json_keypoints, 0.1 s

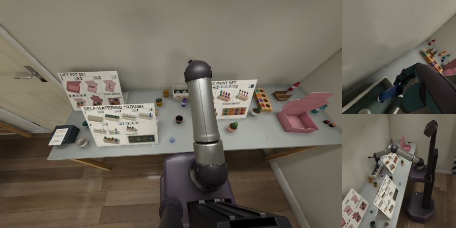R 718 -154 936, 3 -2 -100, 34 -94 3, 17, tips 15 31 124, 24 64 125, 6 62 125, -10 43 56, -22 42 51. Base. Camera 14 149 1588, 54 -4 -84, -6 -100 0
{"arm": {"points": [713.7, -152.2, 1056.1, 711.3, -136.5, 935.7, 724.1, -171.6, 936.6], "thumb": [15.1, 30.6, 124.1], "index": [23.9, 63.5, 125.0], "middle": [6.4, 62.4, 125.1], "ring": [-10.3, 43.0, 55.6], "little": [-22.0, 41.8, 51.0]}, "base": [0.0, 0.0, 0.000]}

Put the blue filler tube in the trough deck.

{"arm": {"points": [714.7, -151.6, 1054.3, 713.7, -142.8, 934.1, 721.4, -164.1, 934.6], "thumb": [16.2, 37.9, 122.1], "index": [22.6, 59.0, 124.3], "middle": [6.3, 60.2, 123.8], "ring": [-10.4, 43.3, 55.2], "little": [-21.4, 41.0, 51.3]}, "base": [-0.1, 0.2, 0.000]}
